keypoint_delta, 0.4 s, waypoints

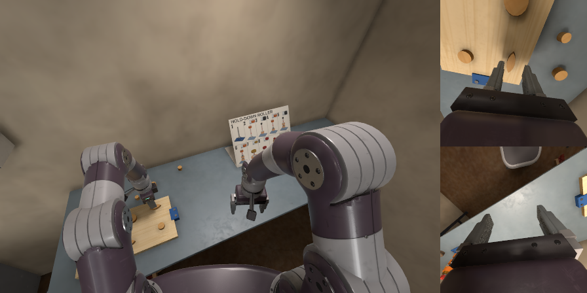R 99 611 310, 0 100 0, -100 0 -5, 94. L -329 788 435, 0 100 0, -45 0 89, 40. Base. Camera 860, 0 69 72, 100 0 0

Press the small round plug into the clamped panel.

R500500500499501501499500501 L424477541479500482520500516 B499499500
